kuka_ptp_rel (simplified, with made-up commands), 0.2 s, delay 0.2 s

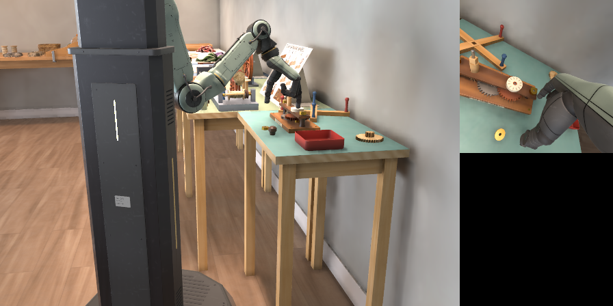R joints 44 10 122 -18 -108 29, 386 -355 913, -2 14 -99, 13 -98 -15, 63, tips 20 1 149, 20 114 151, 8 53 89, -13 48 80. Torso joints 639. Base. Camera -1243 -601 1216, 92 25 -29, 26 -97 -1

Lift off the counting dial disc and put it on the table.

PTP_REL {A1 -0.37, A2 0.17, A3 -1.08, A4 0.31, A5 2.45, A6 -1.32}
GRIP(39.2)
SET_thumb({thumb_x 0.8, thumb_y 7.6, thumb_z -13.3})
SET_index({index_x 0.1, index_y -7.5, index_z -5.3})
